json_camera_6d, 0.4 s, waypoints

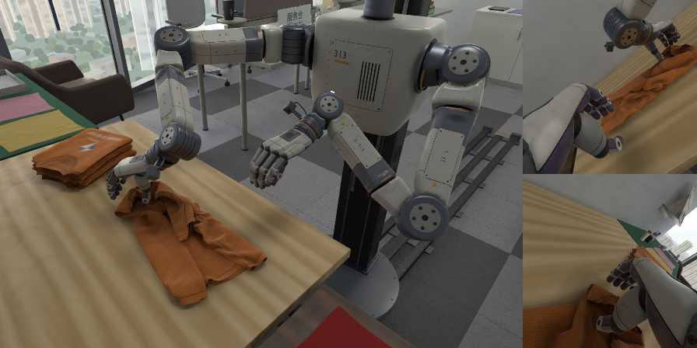R -330 60 899, -24 79 56, -96 -29 -1, 61, tips 15 9 125, 21 84 125, 4 85 125, -13 86 122, -27 84 111. L 8 14 853, -33 90 28, 71 5 70, 44, tips 14 -17 124, 21 -76 125, 4 -76 125, -13 -77 122, -28 -78 109. Base. Camera 1387, 0 -84 -55
{"right": {"position": [-0.330, 0.060, 0.899], "rotation": [-0.157, 0.542, -0.826, -0.958, -0.288, -0.006], "gripper": 0.061, "thumb": [0.015, 0.009, 0.125], "index": [0.021, 0.084, 0.125], "middle": [0.004, 0.085, 0.125], "ring": [-0.013, 0.086, 0.122], "little": [-0.027, 0.084, 0.111]}, "left": {"position": [0.008, 0.014, 0.853], "rotation": [-0.616, -0.432, 0.659, 0.714, 0.046, 0.698], "gripper": 0.044, "thumb": [0.014, -0.017, 0.124], "index": [0.021, -0.076, 0.125], "middle": [0.004, -0.076, 0.125], "ring": [-0.013, -0.077, 0.122], "little": [-0.028, -0.078, 0.109]}, "base": [0.000, 0.000, 0.000]}

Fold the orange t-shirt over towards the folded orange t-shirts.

{"right": {"position": [-0.330, 0.065, 0.902], "rotation": [-0.157, 0.541, -0.826, -0.958, -0.287, -0.006], "gripper": 0.060, "thumb": [0.015, 0.008, 0.125], "index": [0.021, 0.084, 0.125], "middle": [0.004, 0.084, 0.125], "ring": [-0.013, 0.086, 0.122], "little": [-0.028, 0.086, 0.110]}, "left": {"position": [0.008, 0.015, 0.853], "rotation": [-0.616, -0.434, 0.658, 0.714, 0.046, 0.699], "gripper": 0.044, "thumb": [0.015, -0.019, 0.124], "index": [0.021, -0.074, 0.125], "middle": [0.004, -0.076, 0.125], "ring": [-0.013, -0.076, 0.122], "little": [-0.028, -0.078, 0.109]}, "base": [0.000, 0.000, -0.001]}
